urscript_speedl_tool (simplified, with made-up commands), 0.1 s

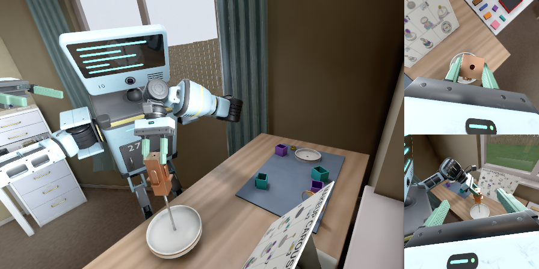R -429 43 468, 94 34 1, 3 -6 -100, 110. L -177 260 450, -9 83 -55, -99 0 16, 43. Base. Camera 589, -6 40 91, 99 14 0

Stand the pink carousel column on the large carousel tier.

right: speedl(in_tool([0.000, 0.000, 0.000, 0.00, 0.00, 0.00]), a=5)
right: rq_move(0)
left: speedl(in_tool([-0.024, 0.002, 0.036, 0.03, 0.11, 0.02]), a=5)
left: rq_move(169)
set_base([0.000, 0.000, 0.00])
